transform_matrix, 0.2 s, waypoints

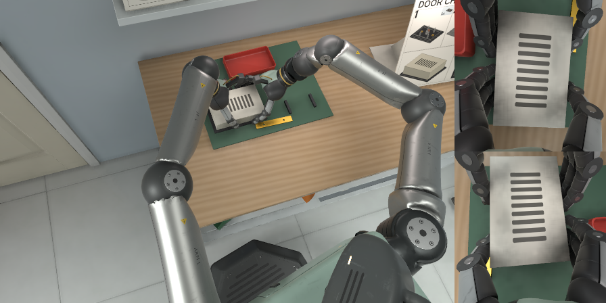R 618 -206 31, 20 55 -81, 97 -21 10, 107, tips 0 -64 145, 23 61 147, 0 61 147, -23 62 147. L 632 -136 37, -9 -42 -90, -98 21 0, 105, tips 0 65 145, 23 -58 146, 0 -57 146, -23 -57 146. Base. Camera 215 187 967, 29 -24 -93, -50 -86 7
right matrix: 0.111 0.973 0.202 0.618 0.812 -0.206 0.546 -0.206 0.573 0.103 -0.813 0.031; gripper: 0.107; thumb: 0.000 -0.064 0.145; index: 0.023 0.061 0.147; middle: 0.000 0.061 0.147; ring: -0.023 0.062 0.147
left matrix: -0.185 -0.978 -0.094 0.632 -0.882 0.208 -0.422 -0.136 0.432 0.005 -0.902 0.037; gripper: 0.105; thumb: 0.000 0.065 0.145; index: 0.023 -0.058 0.146; middle: 0.000 -0.057 0.146; ring: -0.023 -0.057 0.146
base: 0.000 0.000 0.000

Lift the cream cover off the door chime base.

right matrix: 0.110 0.973 0.203 0.617 0.815 -0.205 0.541 -0.206 0.568 0.106 -0.816 0.016; index: 0.023 0.062 0.147; middle: 0.000 0.062 0.147; ring: -0.023 0.061 0.147
left matrix: -0.185 -0.978 -0.096 0.631 -0.882 0.208 -0.422 -0.136 0.433 0.007 -0.901 0.037; gripper: 0.090; thumb: 0.000 0.050 0.147; index: 0.023 -0.050 0.147; middle: 0.000 -0.049 0.147; ring: -0.023 -0.050 0.147
